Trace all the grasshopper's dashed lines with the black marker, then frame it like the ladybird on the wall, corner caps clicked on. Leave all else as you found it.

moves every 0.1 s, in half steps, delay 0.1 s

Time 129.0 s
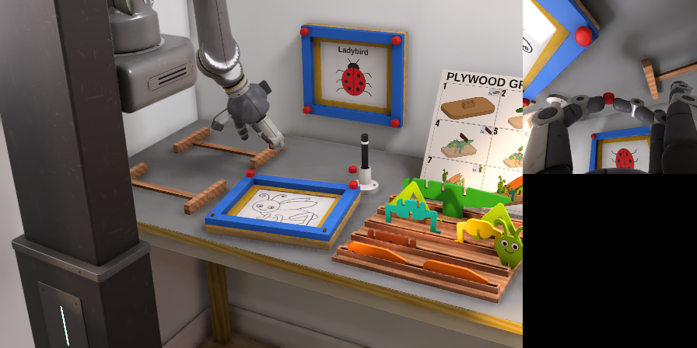C524 R494685697541588523458496591012t500480658i530608670m500515660r470596676e459526674

R450498406500530500500
R450500406498532500500e472502506
R450502406498532498500e475506508
R450506404498530498500
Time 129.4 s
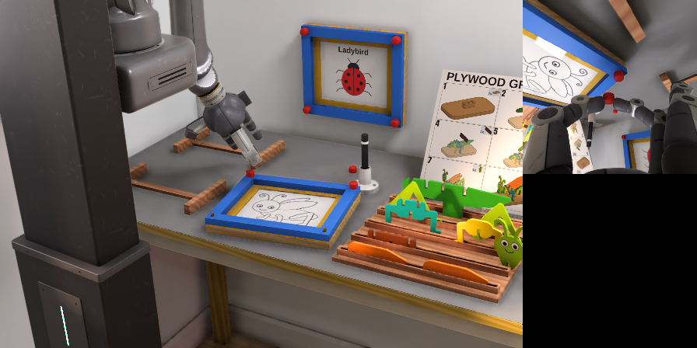C524 R484684676545588513480495598012t500480658i530608670m500515660r470595676e453524674

R450508406498530500500
R452506406498532500500
R452506406498532500500e487524513
R452508410500530500500
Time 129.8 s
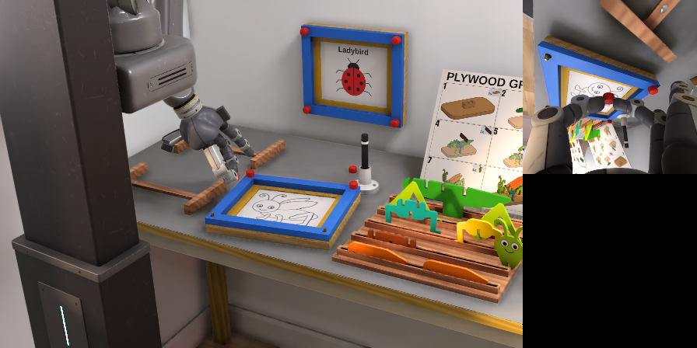C524 R472685652547588500507496600012t500480658i530608670m500515660r470595676e447529678

R455510413500528500500
R460512427498522502500
R469518444498518502500e499538510
R483524465498512500500e503540510
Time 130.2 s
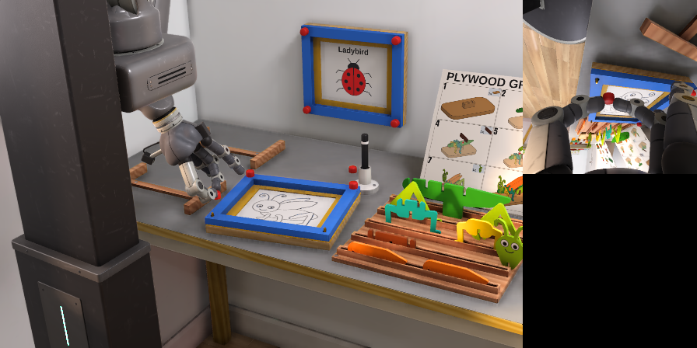C524 R464687637546588493523496597012t500480658i530608670m500515660r470595676e445535680

R495526486
R498518496
hold
hold
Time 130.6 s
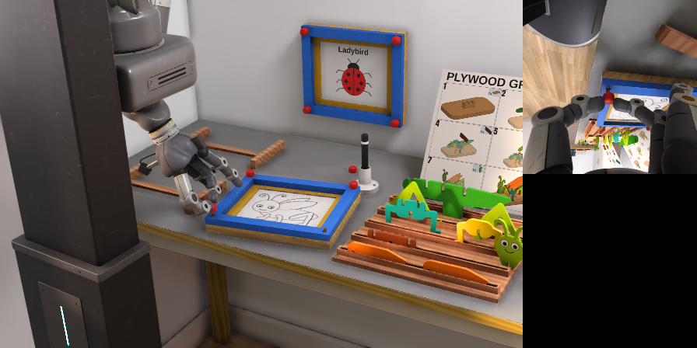C524 R462692633546588490527496596012t500480658i530608670m500515660r470595676e445543682

hold
R502502500t500513493i500501499m500480488r500501500
R502504498t500516491m500476484
R502508498t500517490i500500499m500475483r500499500
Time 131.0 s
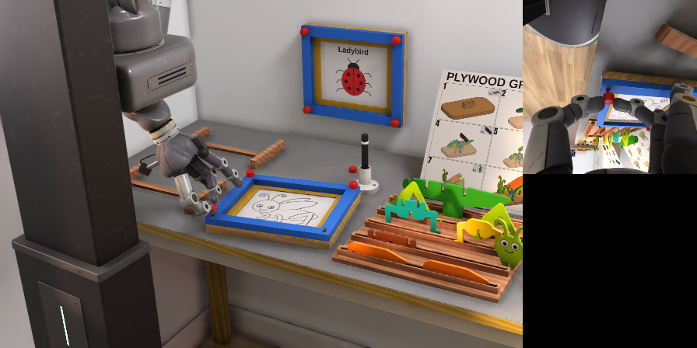C524 R463692633546588490527497596012t500480659i530608670m500515660r470596676e445543682

R502512500i500497502
R500514500i500494503
R500516500i500493504
R502520500t500518489i500496502m500475484
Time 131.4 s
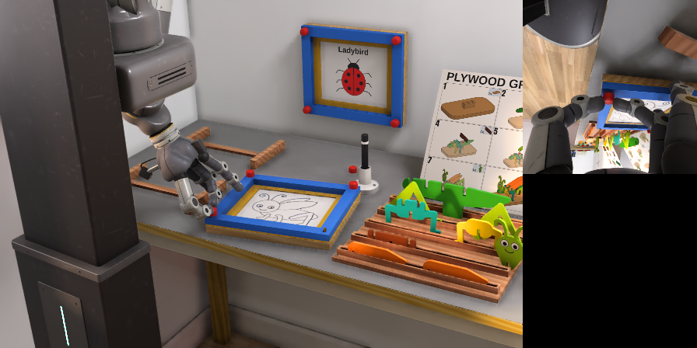C524 R462695633546588490527497596012t500480659i530604672m500515660r470594676e445545682

R502520502i500496502
R502520502
Rt500517491i500496502
hold
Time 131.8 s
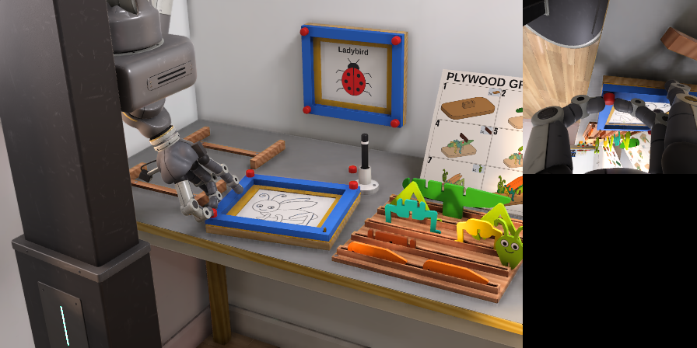C524 R462695633546588490527497596013t500480658i530600674m500516659r470594676e445547683

hold
R502510504t500509496m500486494
R502502504t500500501i500501499m500499500
R502500502t500498500m500501500
R502500502t500497500m500503500
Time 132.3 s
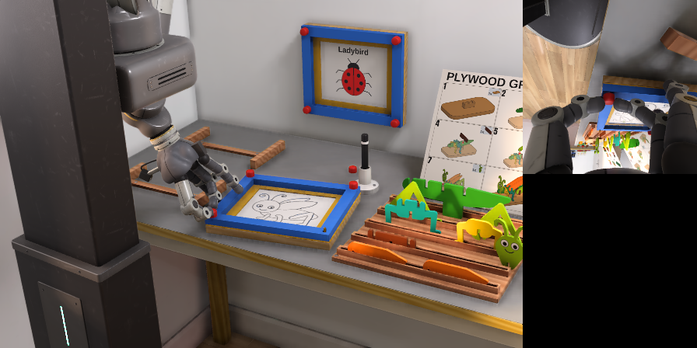C524 R462695633546588490527497596013t500480658i530598675m500515660r470594676e445546682

R502498502t500496500i500501500m500505500
R502494502t500494500i500508496m500507500r500509496
R500478502i500515491m500506500r500516492
R500460506502504500500t500497500i500516490r500521488e507452489
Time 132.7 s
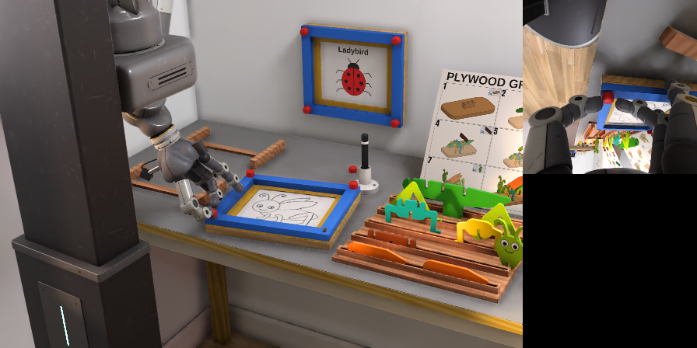C524 R463695633546588490527497596021t500476658i530601674m500520660r470596675e445546682

R507452532504512500500t500499500i500515489r500519488e512430479
R517452561508522499500i500512491r500515489
R529466582512534499500i500509493
R542484593514540501500r500504496
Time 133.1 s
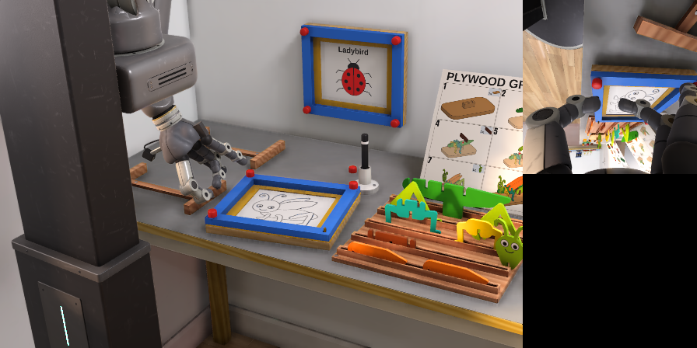C524 R465684643545588489538492592027t500473658i530621660m500524660r470622660e448527677

R560498589516544505500i500502498r500503497e554466473
R571502584519546506500e570478474
R580504576519546506500r500503497e574488474
R582506572521546508500i500503497r500505496e576494472
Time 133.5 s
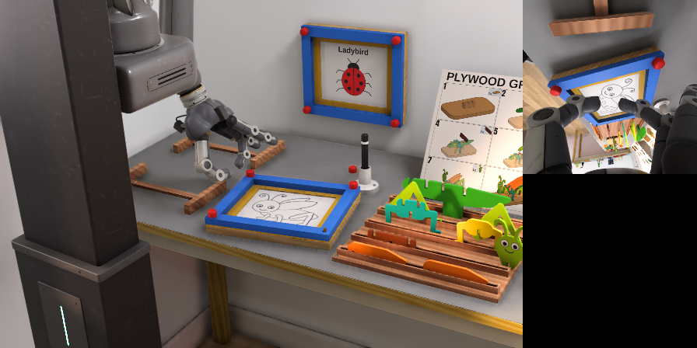C524 R476684660539591486564484575027t500473658i530623659m500524660r470621660e457522672

R584510569521546508500e578502470
R586510569521544508500r500504496e582510467
R586510567521544508500r500501499
R586508567521546508500
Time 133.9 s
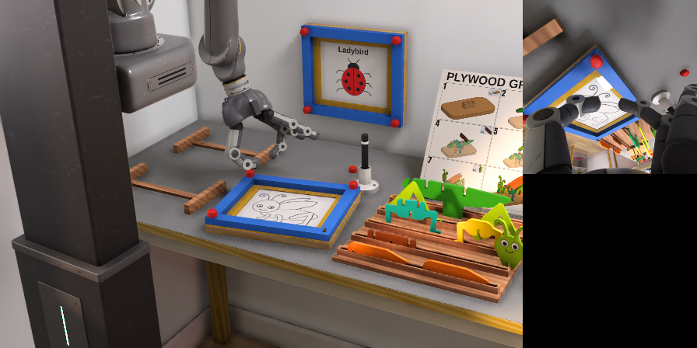C524 R494686676529595488587480546027t500473658i530622659m500524660r470625657e474523666

R586510565521546510500
R587512563521544510500
R591514557521544510500
R592516551521544510500
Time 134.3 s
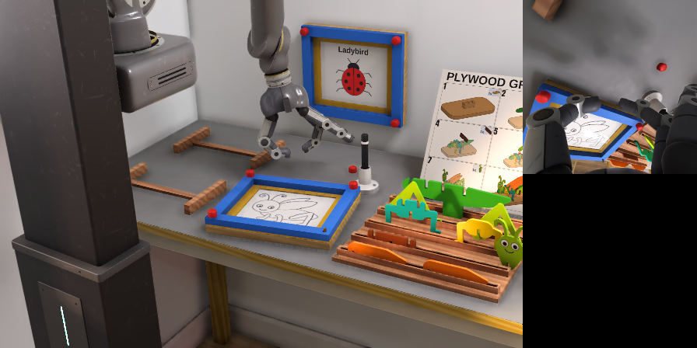C524 R513688690518598493598483510027t500473658i530622659m500524660r470625657e494529656

R593520538521540510500
R593522530521536510500
R582522517519528510500
R567520509515522509500
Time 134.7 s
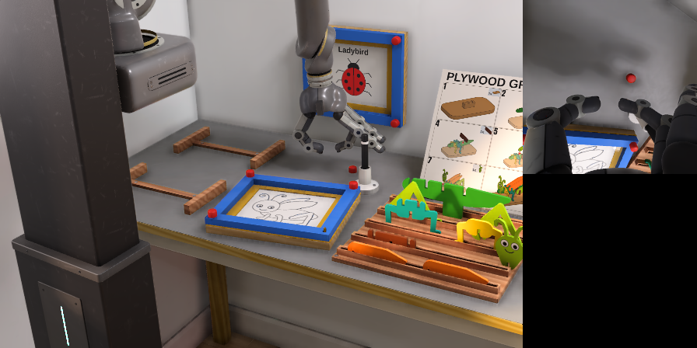C524 R533692700509600503597492477027t500473658i530622659m500524660r470625657e511542643

R548516502510516505500
R530512502508510503500
R514506501
hold
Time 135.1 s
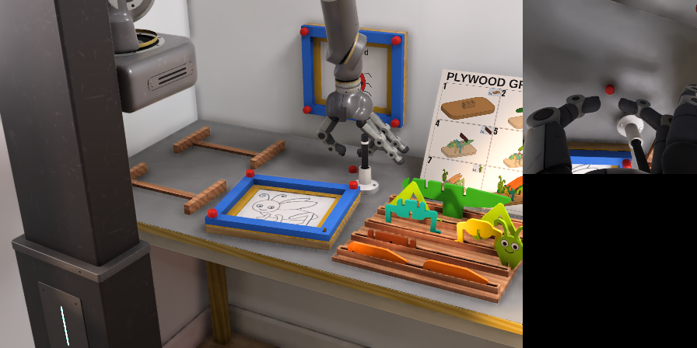C524 R545696701504599511593500463027t500473658i530622659m500524660r470625657e519552634

R498500500500500500500
hold
hold
R500520502e495514512
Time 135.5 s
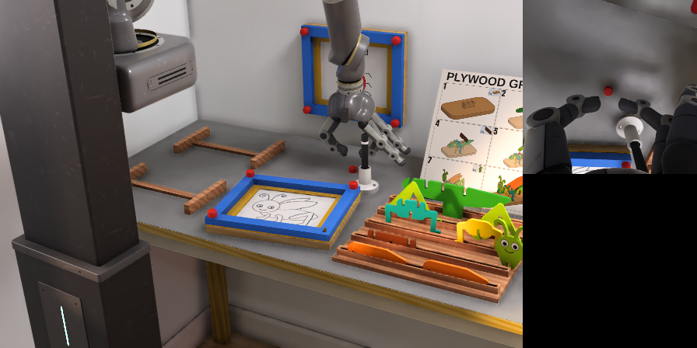C524 R545696701504599511593500463027t500473658i530622659m500524660r470625657e519552634

R500540504
R500544506
R502534506t500504500i500502498m500496500
R500520502t500505500
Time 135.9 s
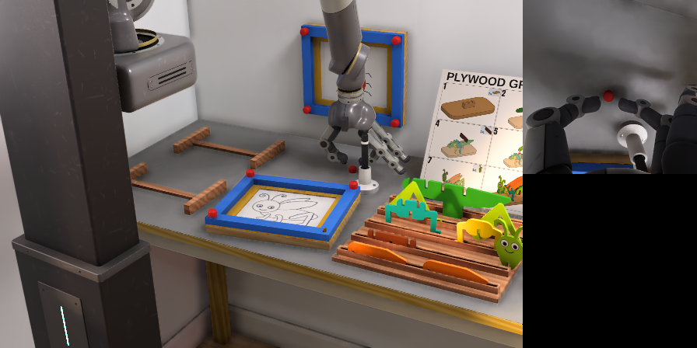C524 R545702702504599511593500463027t500473658i530622659m500524660r470625657e518557636

R500510500t500505500m500496500
Rt500504500i500503497m500496500
Rt500503500m500496500
Rt500503500m500496501
